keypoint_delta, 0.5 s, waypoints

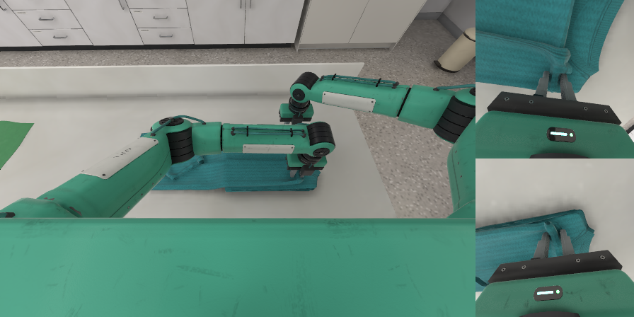R 207 633 496, 0 100 0, 100 0 1, 24. L 209 634 301, 0 100 0, 100 0 0, 24. Base. Head 0 60. Camera 1491, 0 87 50, 100 0 0

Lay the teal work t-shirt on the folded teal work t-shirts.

R507501501486500498513500498 L506501500514500501488500500 B500500500 E500499
